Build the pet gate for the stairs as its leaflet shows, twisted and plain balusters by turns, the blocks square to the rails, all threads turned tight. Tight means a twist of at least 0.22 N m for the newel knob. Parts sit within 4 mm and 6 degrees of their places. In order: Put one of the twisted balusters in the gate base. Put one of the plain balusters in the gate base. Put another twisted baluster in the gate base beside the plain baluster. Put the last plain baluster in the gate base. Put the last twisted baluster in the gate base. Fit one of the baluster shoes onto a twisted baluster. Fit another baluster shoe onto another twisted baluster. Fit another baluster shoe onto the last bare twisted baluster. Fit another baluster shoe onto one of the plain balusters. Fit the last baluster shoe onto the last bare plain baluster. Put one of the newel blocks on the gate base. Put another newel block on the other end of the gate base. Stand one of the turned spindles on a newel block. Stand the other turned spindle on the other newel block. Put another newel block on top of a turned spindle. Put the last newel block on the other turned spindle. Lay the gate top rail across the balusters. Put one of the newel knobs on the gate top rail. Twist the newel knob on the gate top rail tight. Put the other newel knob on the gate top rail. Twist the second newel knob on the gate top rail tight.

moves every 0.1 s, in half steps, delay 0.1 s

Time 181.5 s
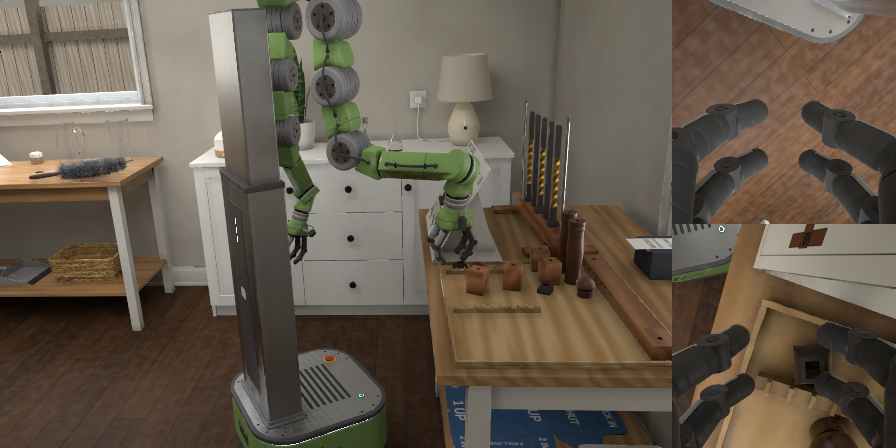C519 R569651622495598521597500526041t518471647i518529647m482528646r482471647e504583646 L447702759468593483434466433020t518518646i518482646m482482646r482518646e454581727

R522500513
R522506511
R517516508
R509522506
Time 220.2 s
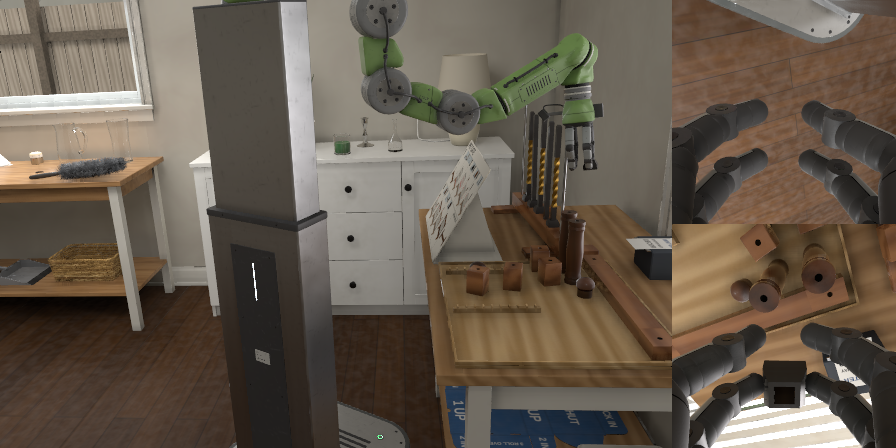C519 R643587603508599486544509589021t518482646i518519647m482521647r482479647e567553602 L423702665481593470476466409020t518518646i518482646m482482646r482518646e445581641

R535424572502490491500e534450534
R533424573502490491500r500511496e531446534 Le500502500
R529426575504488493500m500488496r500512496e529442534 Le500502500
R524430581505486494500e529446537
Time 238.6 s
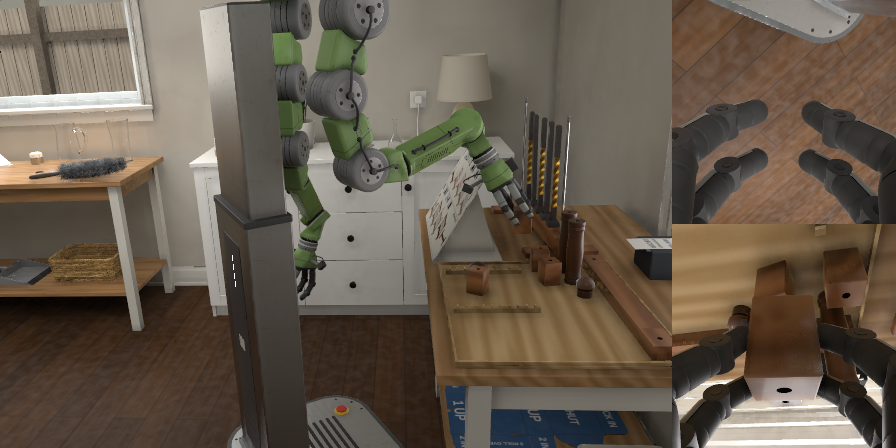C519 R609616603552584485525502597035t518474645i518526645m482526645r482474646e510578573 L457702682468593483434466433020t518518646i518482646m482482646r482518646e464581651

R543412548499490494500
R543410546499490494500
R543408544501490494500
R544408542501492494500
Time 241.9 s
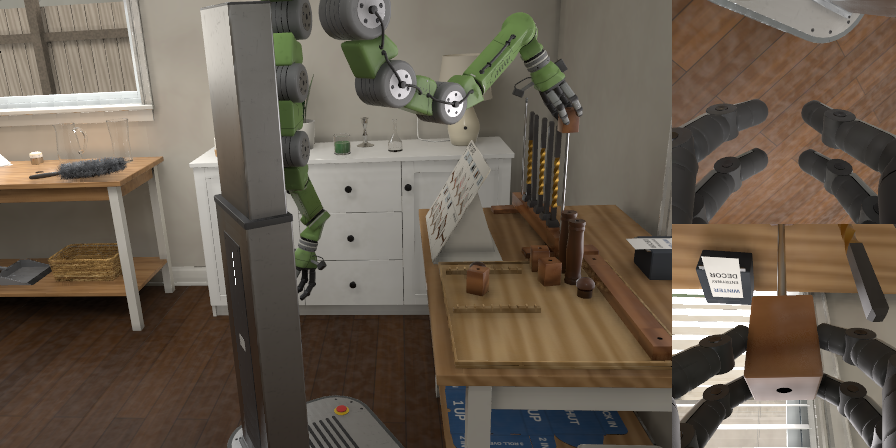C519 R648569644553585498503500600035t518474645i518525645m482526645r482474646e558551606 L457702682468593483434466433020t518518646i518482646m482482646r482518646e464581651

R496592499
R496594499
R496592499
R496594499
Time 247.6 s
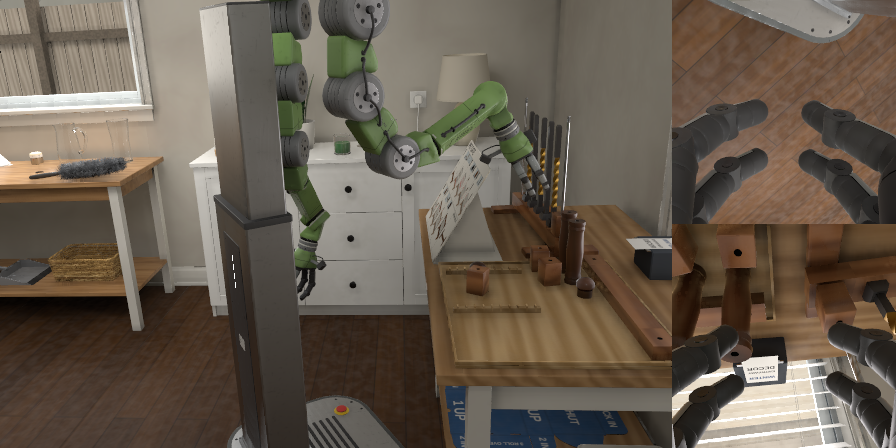C519 R622608622549587504510490599056t518464647i518536646m482536647r482464646e527575583 L457702682469593483434466433020t518518646i518482646m482482646r482518646e464581651

R500594473492510498500
R495590485489504495500
R488582491487498493500
R487562495491496494500
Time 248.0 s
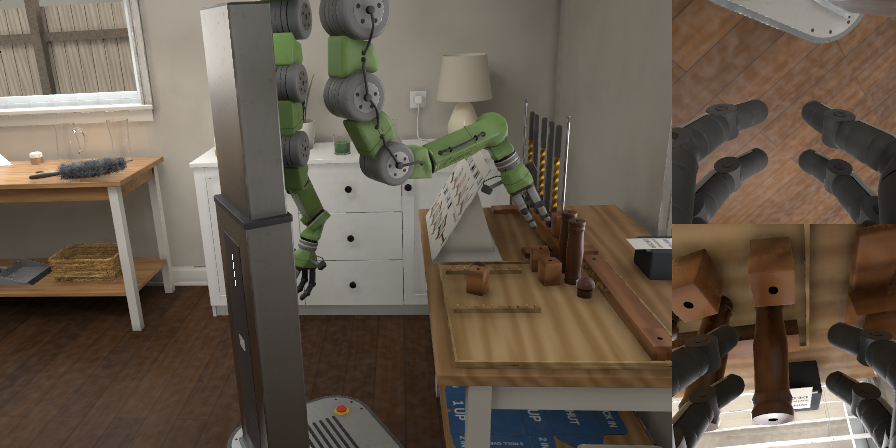C519 R622627616549587496517495598056t518464647i518536646m482536647r482464646e524578581 L457702682468593483434466433020t518518646i518482646m482482646r482518646e464581651

R488540497495496495500
R494520501497498497500
hold
hold
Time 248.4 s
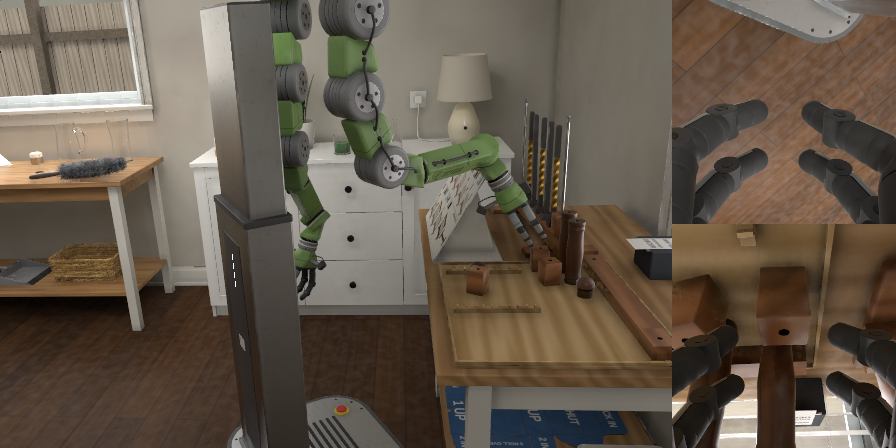C519 R620637615552585492515500599056t518464647i518536646m482536647r482464646e522579580 L457702682469593483434466433020t518518646i518482646m482482646r482518646e464581651

hold
R500504498
R503512497
R505524497
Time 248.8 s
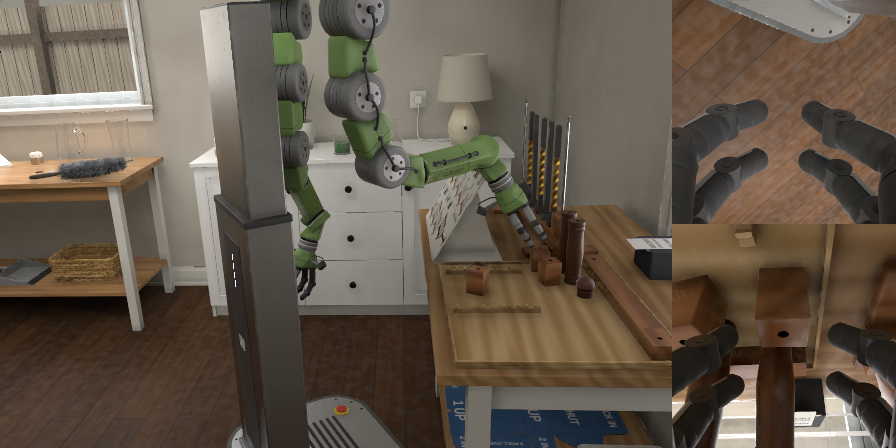C519 R621638615552585492515500599056t518464647i518536646m482536647r482464646e522579581 L457702682468593483434466433020t518518646i518482646m482482646r482518646e464581651

R509536498
R511540496
R511538496
R507532497
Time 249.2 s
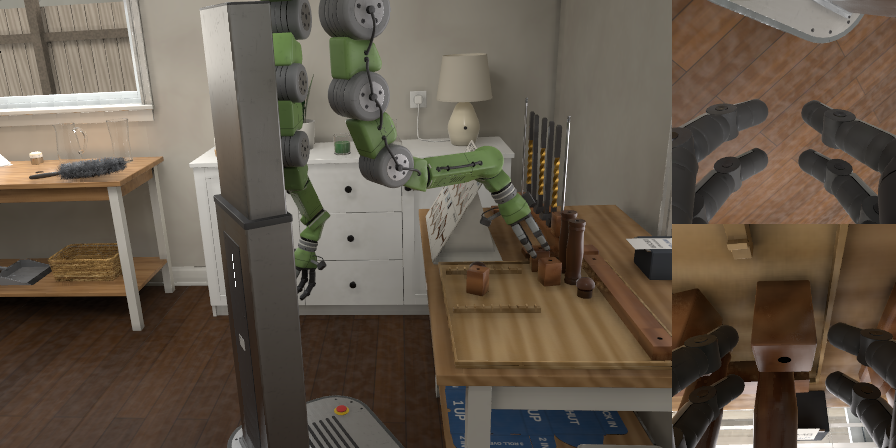C519 R623646615552585492515500599056t518464647i518536646m482536647r482464646e524579582 L457702682469593483434466433020t518518646i518482646m482482646r482518646e464581651

R504522499
R502512498
R500506498
hold
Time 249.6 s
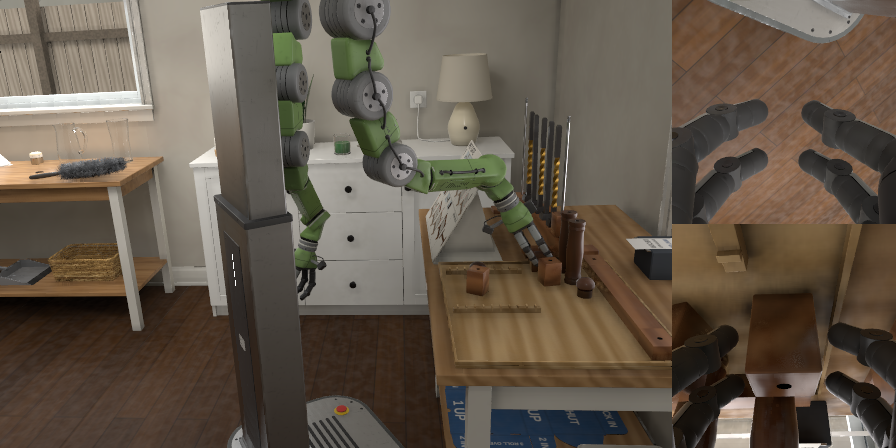C519 R624650615552585492515500599056t518464647i518536646m482536647r482464646e526579583 L457702682468593483434466433020t518518646i518482646m482482646r482518646e464581651

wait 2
Rt500506500i500495501m500494500r500505501
Rt500511500i500489501m500489500r500511501
Rt500512500i500488500m500488500r500512500
Rt500508498i500488497m500488497r500512497
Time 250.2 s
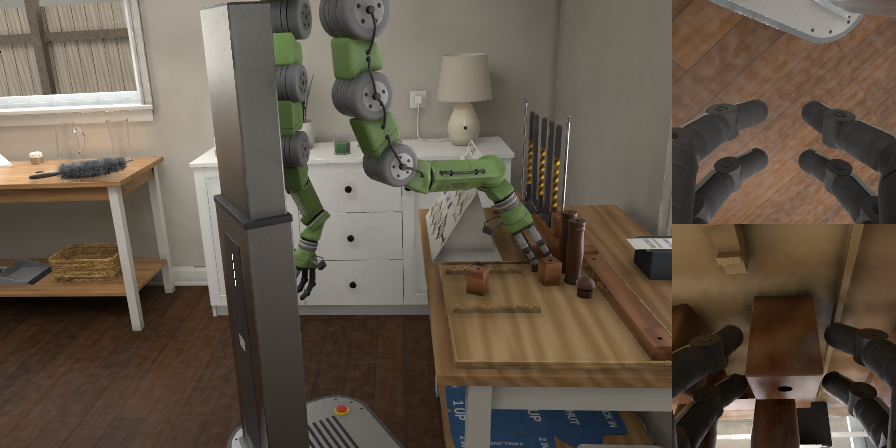C519 R624650615552585492515500599046t518469647i518532647m482532647r482468647e526579583 L457702682468593483434466433020t518518646i518482646m482482646r482518646e464581651

Rt500518493i500474490m500473490r500526490
Rt500529487i500460480m500460480r500539481
R498496500t500531486i500458479m500458479r500542479
R498490500i500458479m500458479
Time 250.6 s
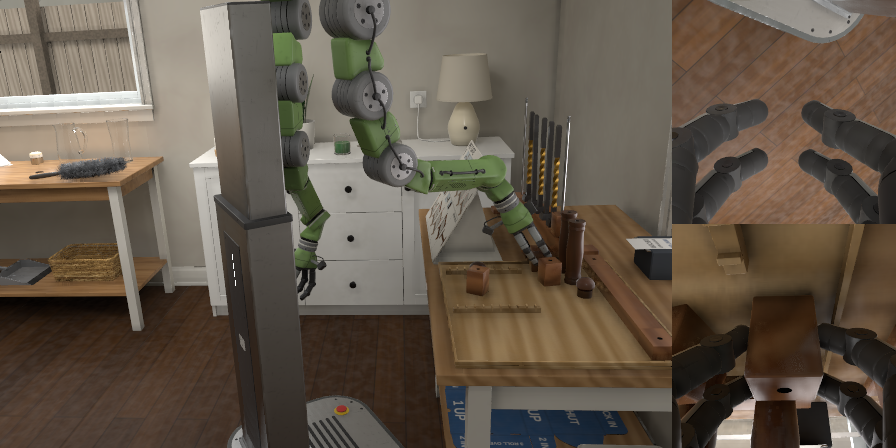C519 R624651615552585492515500599035t518475646i518526646m482526646r482474646e526579583 L457702682468593483434466433020t518518646i518482646m482482646r482518646e464581651

R496478499r500541479
R494466501
R492450500502498500500
R490434500504498501500
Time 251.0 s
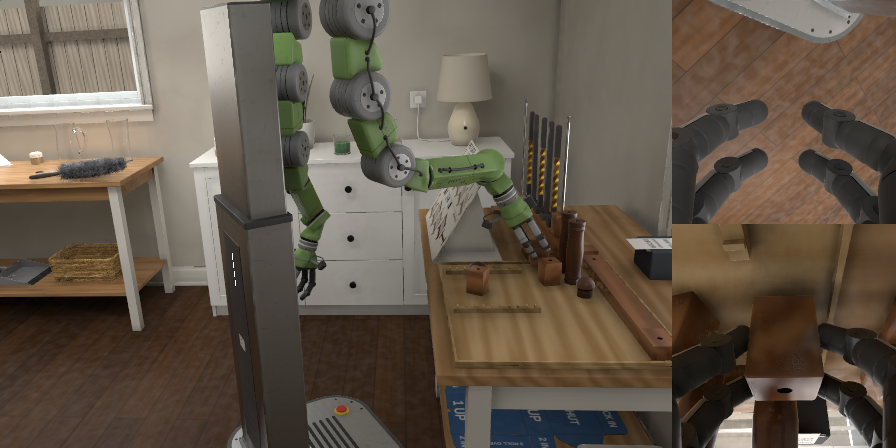C519 R624645615552585492515500599035t518475646i518526646m482526646r482475646e525579582 L457702682468593483434466433020t518518646i518482646m482482646r482518646e464581651

R490420500505498503500
R489408502507496506500
R494400507505498505500
R499398514503500505500
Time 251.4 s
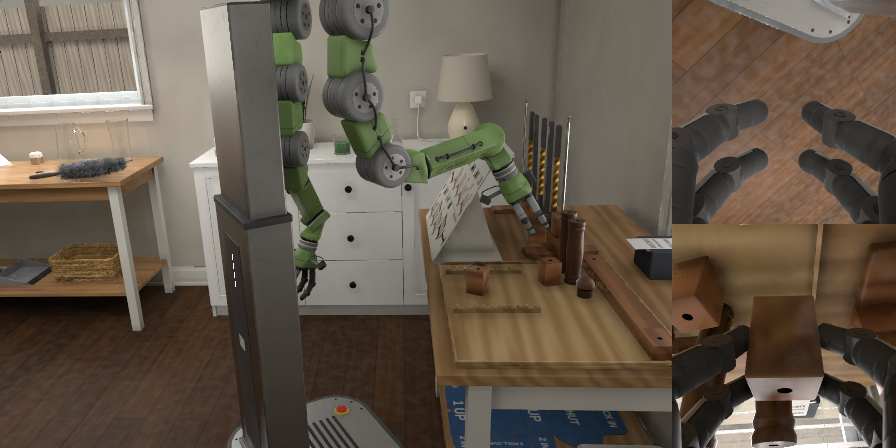C519 R621628615550586497512496599035t518475646i518526646m482526646r482475646e522578580 L457702682468593483434466433020t518518646i518482646m482482646r482518646e464581651

R501396523503502505500
R499398531501502504500
R498398536501504504500
R491402541503504503500
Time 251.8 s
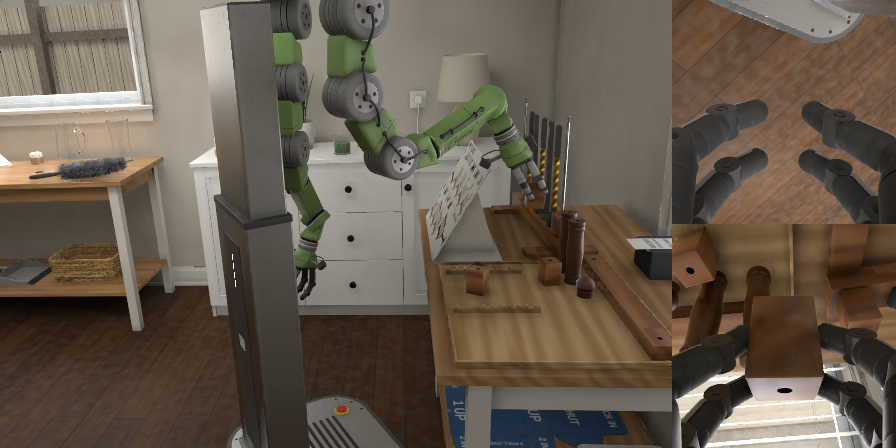C519 R621607621548588498513495599035t518475646i518526646m482526646r482475646e527575583 L457702682468593483434466433020t518518646i518482646m482482646r482518646e464581651

R486410544
R484422544
R486440536
R490462525498502500500
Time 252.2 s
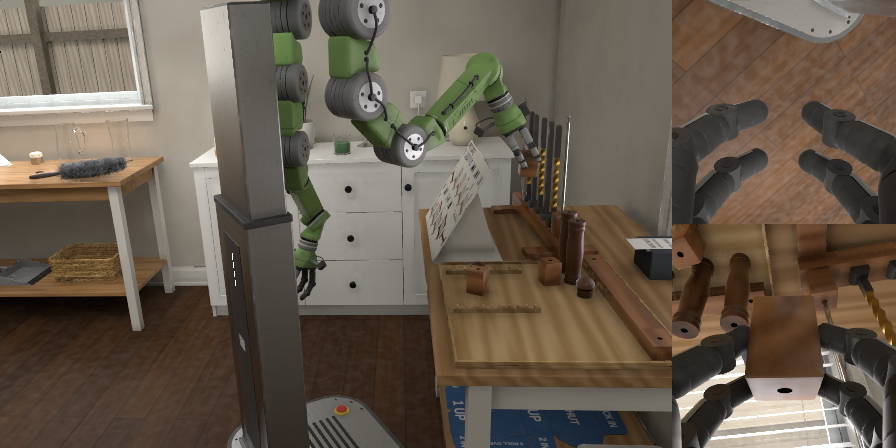C519 R619589630547588499515493599035t518475646i518526646m482526646r482475646e533570590 L457702682468593483434466433020t518518646i518482646m482482646r482518646e464581651

R495478515
hold
hold
hold
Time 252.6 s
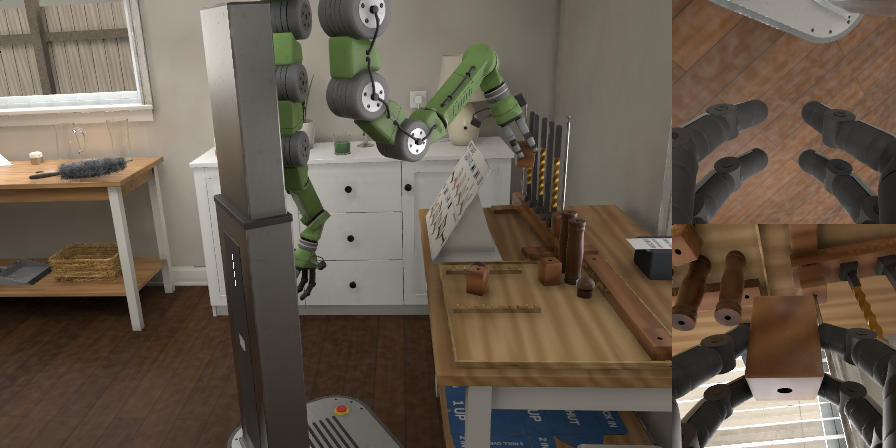C519 R618585633547588498516494599035t518475646i518526646m482526646r482475646e535567593 L457702683468593483434466433020t518518646i518482646m482482646r482518646e464581651

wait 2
B503504500
B507512500
B512521500
B517529501
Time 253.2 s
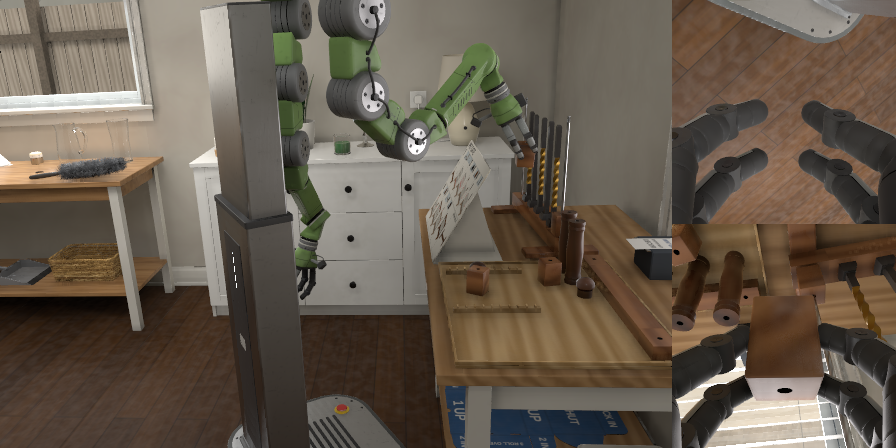C519 R618585634547588498516493599035t518475646i518526646m482526646r482475646e535567595 L457702684469594484434466433020t518518646i518482646m482482646r482518646e464581653

B522537501
B527544501
B530550500
B532554501
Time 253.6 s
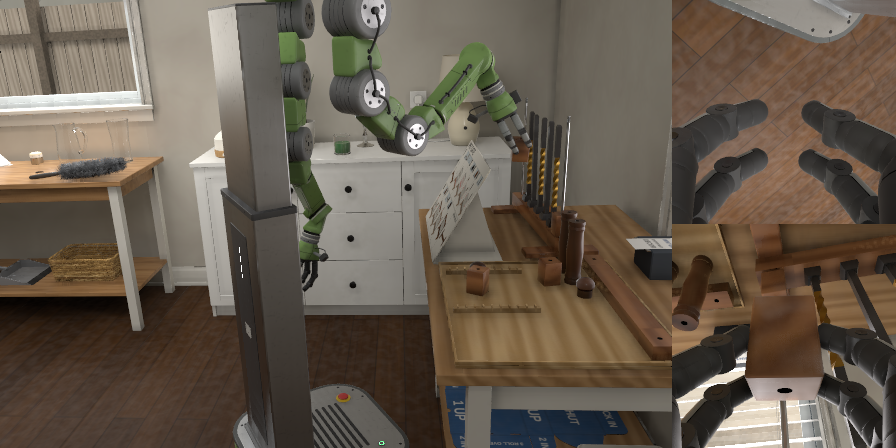C519 R620585652547588498515494599035t518475646i518526646m482526646r482475646e537567613 L459702702469594483434466433020t518518646i518482646m482482646r482518646e466581670

B534557501
B535558501
B536560501
B535559501
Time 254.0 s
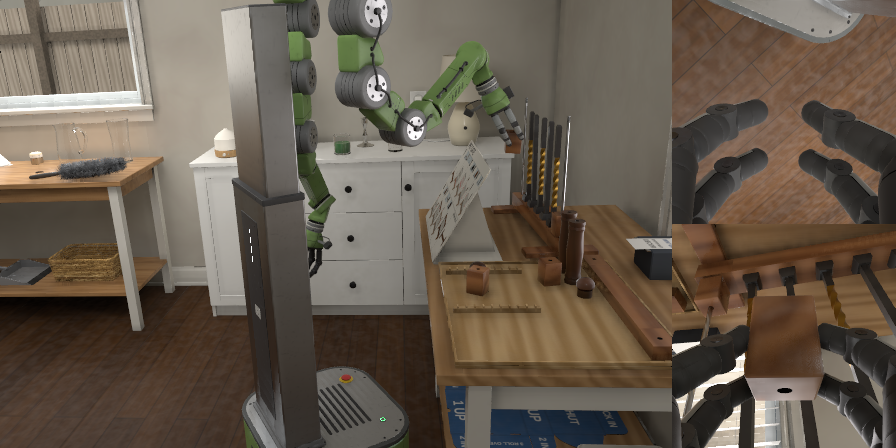C519 R623585680547588498515494599035t518475646i518526646m482526646r482475646e540567640 L461702730469593483434466433020t518518646i518482646m482482646r482518646e469581698

B534557501
B533554501
B530550501
B527545500
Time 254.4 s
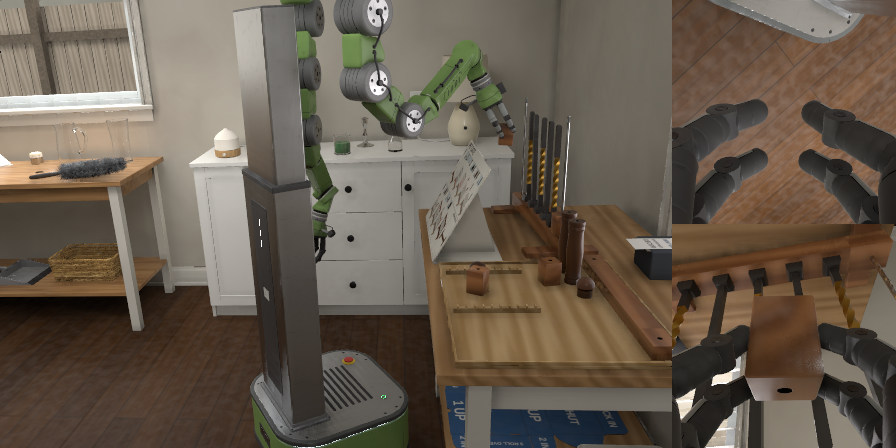C519 R625585710547588498515494599035t518475646i518526646m482526646r482475646e543568669 L464703759469593483435466433020t518518646i518482646m482482646r482518646e471581726

B523538500
B519531500
B513523501
B508514500
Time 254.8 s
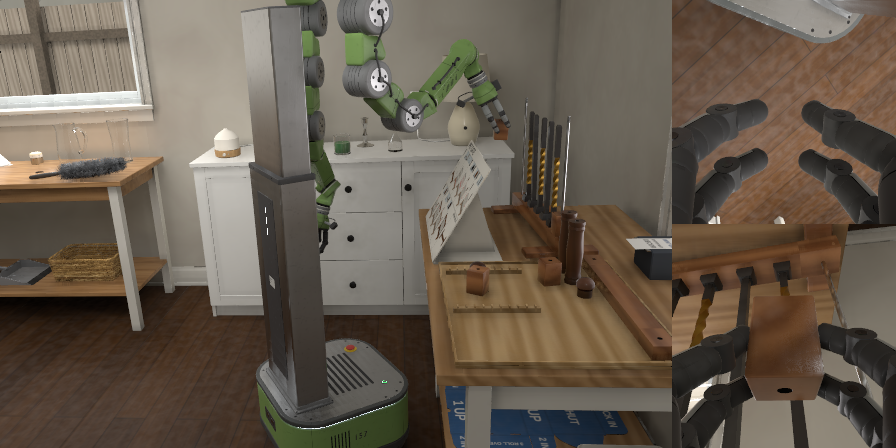C519 R627585730547588498515494599035t518475646i518526646m482526646r482475646e544568688 L466703778469593483435466433020t518518646i518482646m482482646r482518646e473581746

B503506500
hold
hold
hold
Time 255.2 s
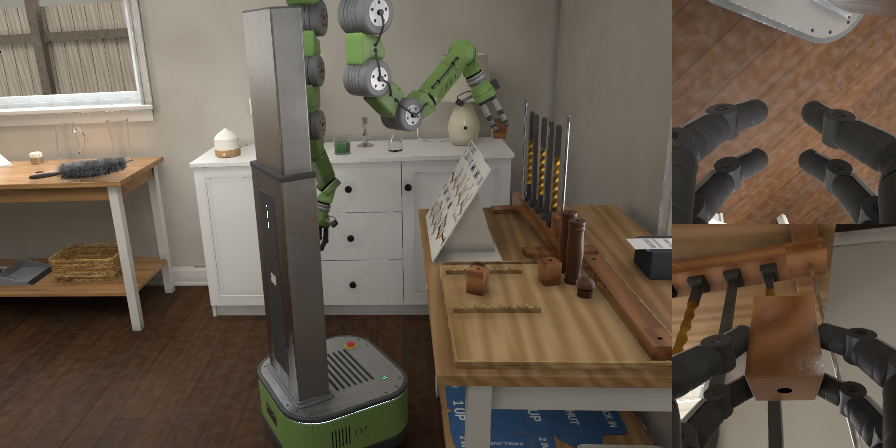C519 R627585734547588498515494599035t518475646i518526646m482526646r482475646e544568693 L466703782469593483435466432020t518518646i518482646m482482646r482518646e473581750

hold
hold
R501490504500500498500
R505476505499498496500
